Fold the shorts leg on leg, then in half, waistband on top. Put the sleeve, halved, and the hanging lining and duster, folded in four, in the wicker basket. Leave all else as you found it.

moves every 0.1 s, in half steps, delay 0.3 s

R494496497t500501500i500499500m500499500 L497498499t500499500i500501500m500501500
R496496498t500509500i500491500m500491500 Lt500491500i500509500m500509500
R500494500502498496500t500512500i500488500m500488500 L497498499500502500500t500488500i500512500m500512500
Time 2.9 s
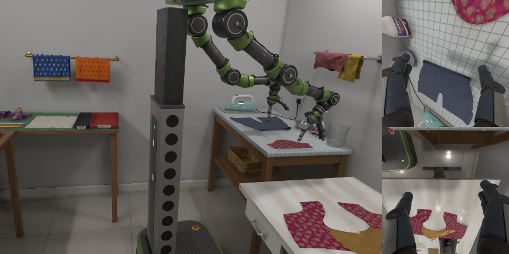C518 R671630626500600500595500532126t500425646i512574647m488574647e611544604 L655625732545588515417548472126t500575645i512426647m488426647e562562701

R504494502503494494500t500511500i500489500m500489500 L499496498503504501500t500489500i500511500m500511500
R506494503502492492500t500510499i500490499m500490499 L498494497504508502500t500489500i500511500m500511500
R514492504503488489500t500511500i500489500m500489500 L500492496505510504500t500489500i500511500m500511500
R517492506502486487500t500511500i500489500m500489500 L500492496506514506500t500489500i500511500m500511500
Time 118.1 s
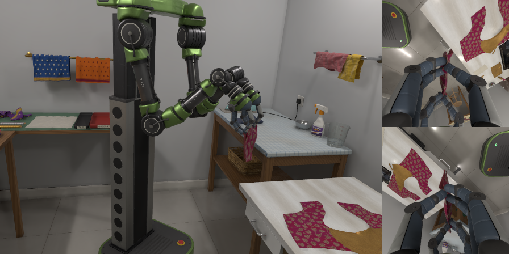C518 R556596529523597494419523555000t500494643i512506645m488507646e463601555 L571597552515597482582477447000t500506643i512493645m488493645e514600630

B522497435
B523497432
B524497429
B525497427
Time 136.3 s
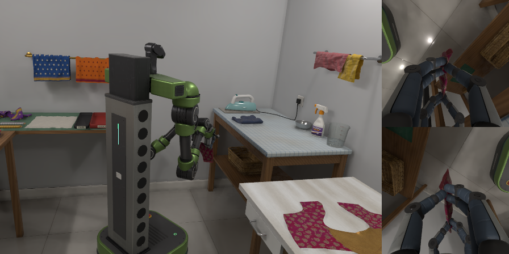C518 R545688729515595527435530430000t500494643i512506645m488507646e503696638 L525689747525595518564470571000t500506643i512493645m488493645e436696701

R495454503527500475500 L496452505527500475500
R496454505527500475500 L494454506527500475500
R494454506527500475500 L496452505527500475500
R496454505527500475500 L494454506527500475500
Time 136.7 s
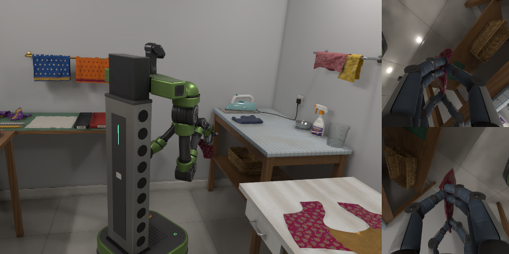C518 R545681730526588540440547435000t500494643i512506645m488507646e501697633 L524682748537588530559453566000t500506643i512493645m488493645e430697698

R496454505527500475500 L496454505527500475500
R496454505527500475500 L497454506527500475500
R496454505527500475500 L497454506527500475500
R496454505527500475500 L497454506527500475500
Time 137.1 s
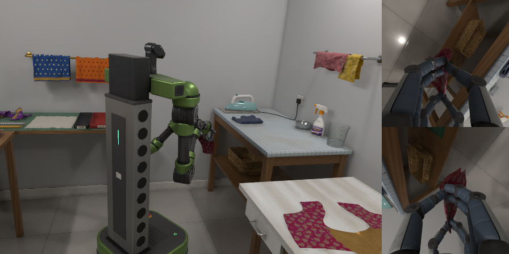C518 R544674731537576553447564444000t500494643i512506645m488507646e499698627 L524674749548576543551436557000t500506643i512493645m488493645e424698696

R496456505526500476500 L494456506526500476500
R496460505524500477500 L496460505524500477500
R496464505520500479500 L496464505521500481500
R498470504518500483500 L498470504518500483500
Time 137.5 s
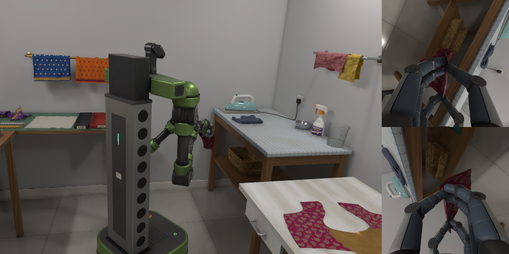C518 R544665732547561563457579456000t500494643i512506645m488507646e498698622 L524666751558561554541421546000t500506643i512493645m488493645e418698694

R498476504514500488500 L497476502514502488500
R498484501511500491500 L498482501510502490500
R498488501 L498488501
L498494501
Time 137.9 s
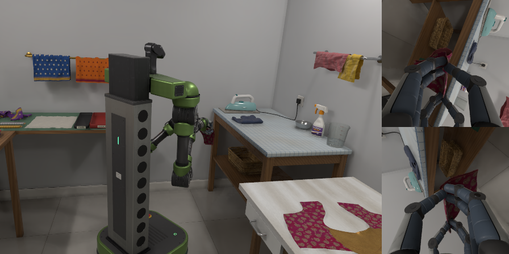C518 R544660733553549569466587465000t500494643i512506645m488507646e497698619 L524660752563549560533413537000t500506643i512493645m488493645e415698693

R499496498501500497500 L498498501502498499500
hold
hold
hold
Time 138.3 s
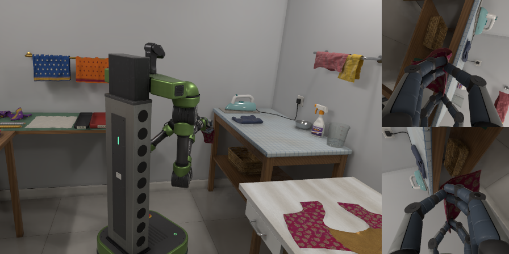C518 R544658734555544571469590469000t500494643i512506645m488507646e497698618 L524658752566544561530410532000t500506643i512493645m488493645e413698693

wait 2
R499500498 L497500499
R499508498e500510500 L497506499e500510500
R499518498e501520502 L499518498e500520500
R499530498e501534502 L499530498e500534500
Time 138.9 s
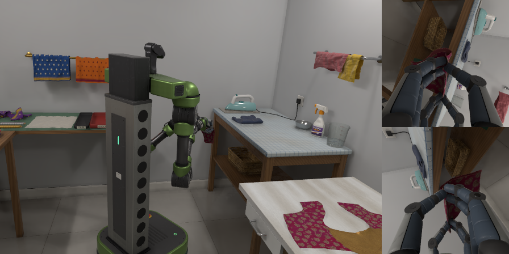C518 R544658734555543571470590469000t500494643i512506645m488507646e497698618 L524658752565543562529410532000t500506643i512493645m488493645e414698693

R499542498e500544500 L499542498e500544500
R499552498e499550498 L497552499e497550499
R499562498e499554494 L497562499e492554498
R499562498e499554494 L497564499e492554498
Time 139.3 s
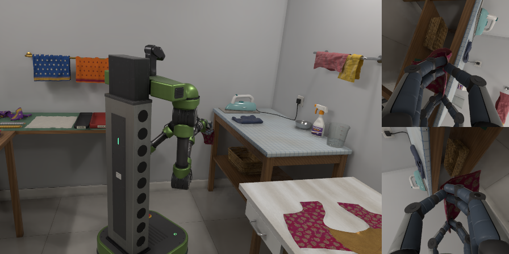C518 R544661734555543571470590469000t500494643i512506645m488507646e497701618 L524661752565543562529410532000t500506643i512493645m488493645e413701693

R499558498e500554496 L499560498e495554499
R499554498e499554498 L499554498e497554499
R499554498e500554500 L500552500e500554500
R499552498e501554502 L500550500e503554501
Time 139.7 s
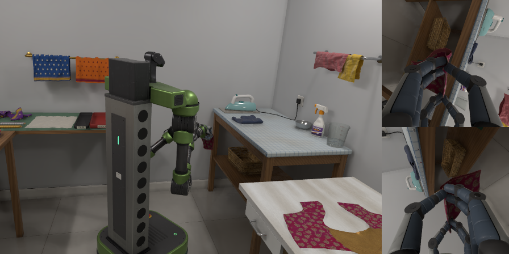C518 R544672734555543571470590469000t500494643i512506645m488507646e497712617 L523673752565544562529410532000t500506643i512493645m488493645e412712693

R499552498e500554500 L500550500e500554500
R500550500e501554502 L499550498e500554500
R500552500e500554500 L499552498e497554499
R499552498e500554500 L499550498e500554500
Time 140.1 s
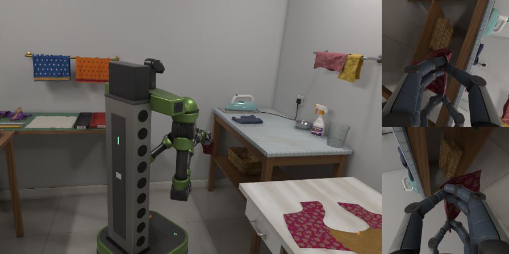C518 R544682734555543571470590469000t500494643i512506645m488507646e497721617 L524682752565543562529410532000t500506643i512493645m488493645e413721693

R499554498e499554498 L497552499e497554499
R499552498e500554500 L497550499e500554500
R499552498e500554500 L497552499e499554498
R499552498e500554500 L499552498e500554500
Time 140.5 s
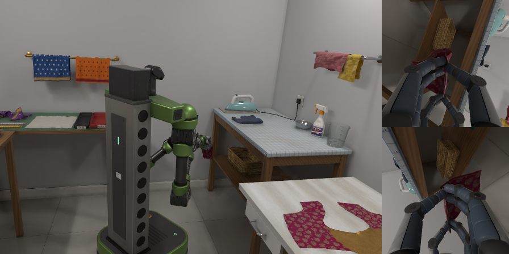C518 R544691734555543571470590469000t500494643i512506645m488507646e497729617 L524691752565543562529410532000t500506643i512493645m488493645e412729693

R499552498e500554500 L500554500e500554500
R499552498e500554500 L500552500e500554500
R499550498e501554502 L500550500e500554500
R500550500e501554502 L499550498e500554500
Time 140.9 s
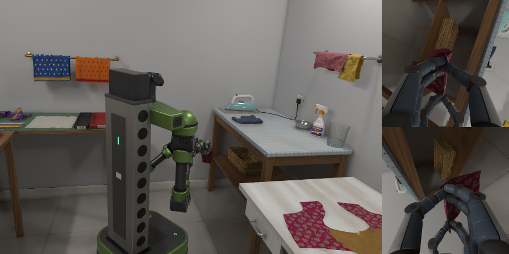C518 R544700734555543571470590469000t500494643i512506645m488507646e497738617 L524700752565543562529410532000t500506643i512493645m488493645e412738693

R500550500e500554500 L499552498e500554500
R500550500e500554500 L499550498e500554500
R499550498e500554500 L497550499e500554500
R499546498e500554504 L497546499e503554501
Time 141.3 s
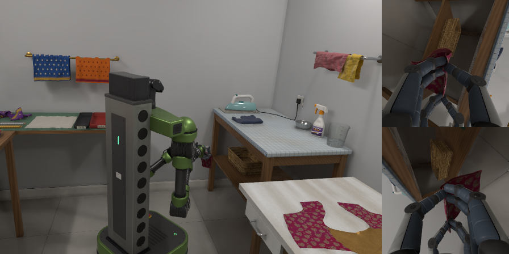C518 R544708734555543571470590469000t500494643i512506645m488507646e497747617 L524708752565543562529410532000t500506643i512493645m488493645e413747693

R499538498e502552508 L497538499e508552502
R499526498e501538506 L500526500e507538500
R499514498e500522504 L500514500e504522500
hold
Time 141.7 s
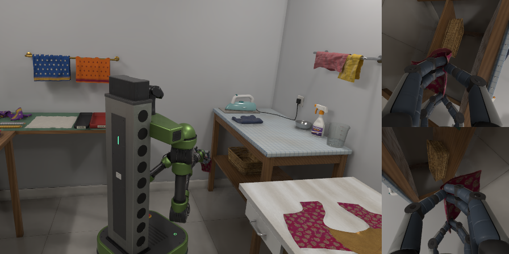C518 R544716734555543571470590469000t500494643i512506645m488507646e497756618 L523717752565543562529410532000t500506643i512493645m488493645e413756693

hold
hold
hold
B504502496
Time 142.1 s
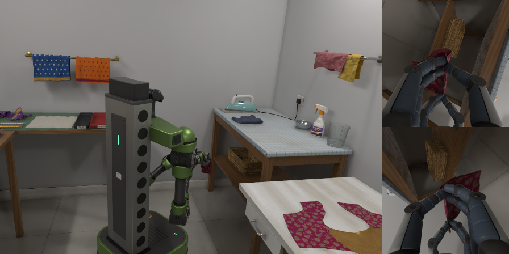C518 R543718734555543571470590469000t500494643i512506645m488507646e497759618 L524718752565543562529410532000t500506643i512493645m488493645e414759693

B512507489
B521513481
B530518474
B538522466
B545526460
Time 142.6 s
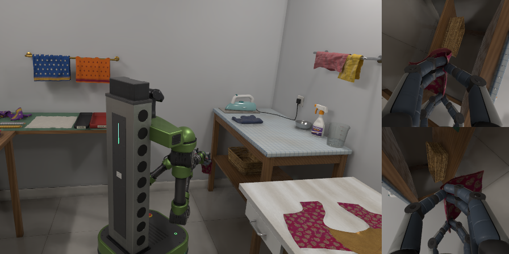C518 R547718735557543570469590470000t500494643i512506645m488507646e497759622 L528718754567543560530410531000t500506643i512493645m488493645e416759699

B551529455
B555531451
B558532448
B559532447
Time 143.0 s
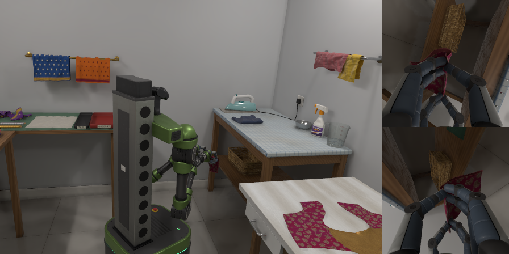C518 R560718743564543564466590473000t500494643i512506645m488507646e499759632 L543718764573543553533410528000t500506643i512493645m488493645e424759716

B559532447
B558532449
B555530452
B549528456
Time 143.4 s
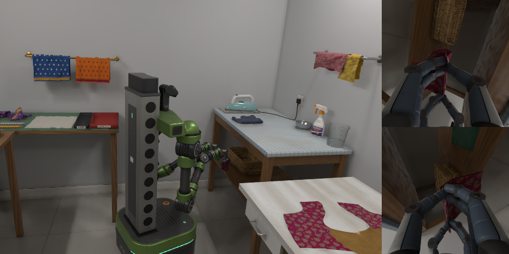C518 R582718751573543553462590478000t500494643i512506645m488507646e504759651 L568718774580544541537410523000t500506643i512493645m488493645e443759745

B543524461
B536521467
B528516474
B519512482
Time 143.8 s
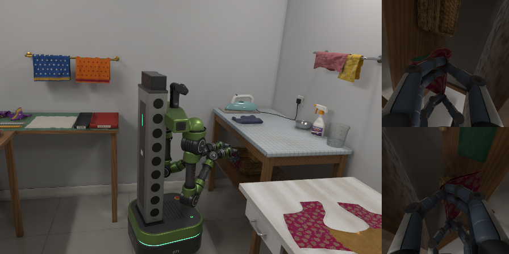C518 R605718756580543541459590484000t500494643i512506645m488507646e514759671 L595719781585544528540410517000t500506643i512493645m488493645e470759774

B510506491
B503505497
B501510499
B502522498
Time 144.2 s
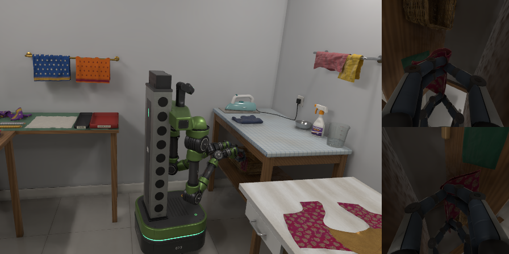C518 R613718757582544536458590487000t500494643i512506645m488507646e517759677 L605719783587544523541410514000t500506643i512493645m488493645e480759783

R500500504500500500500 B503534497
R500500504 B504545496
B505553495
B506559494
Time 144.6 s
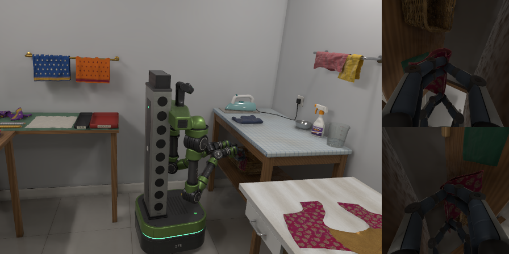C518 R612718764582543536458590487000t500494643i512506645m488507646e515759685 L603718789587544523541410514000t500506643i512493645m488493645e478759791

B507563494
B507565494
B506565494
B505563494
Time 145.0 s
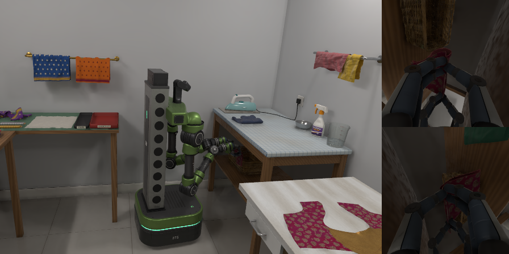C518 R606718786583543535458590488000t500494643i512506645m488507646e509759709 L598718812587544522542410513000t500506643i512493645m488493645e473759815

L497498499 B505558494
B505551495
B504543496
B503533497
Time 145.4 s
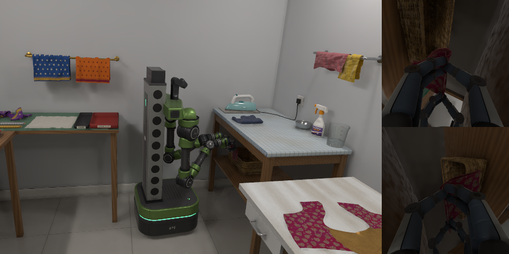C518 R601718808584543533458590489000t500494643i512506645m488507646e503759729 L594718834588543520542410513000t500506643i512493645m488493645e470759836

B502521498
B501510499
hold
hold
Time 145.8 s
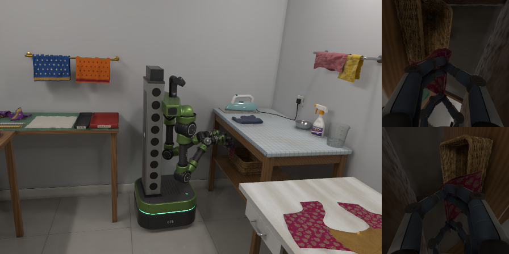C518 R598718824584543532458590489000t500494643i512506645m488507646e498759750 L591718850588543519542410512000t500506643i512493645m488493645e466759857

hold
hold
R501498502 L501498502
R505496501 L505498501
